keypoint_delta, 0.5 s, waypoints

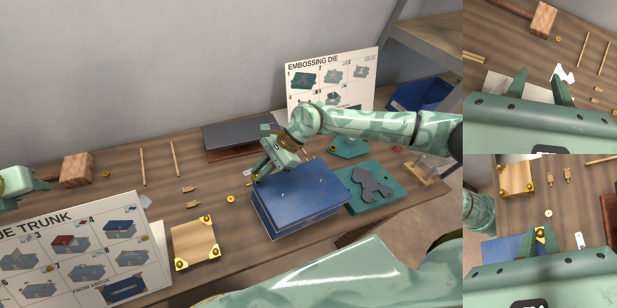R 75 525 344, -55 80 -23, -37 1 93, 16. L -445 430 236, -21 87 44, 90 0 44, 44. Base. Camera 1502, 0 78 62, 100 0 0

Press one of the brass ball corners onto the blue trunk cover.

R501518495493501516505500487 L500500500 B500500500
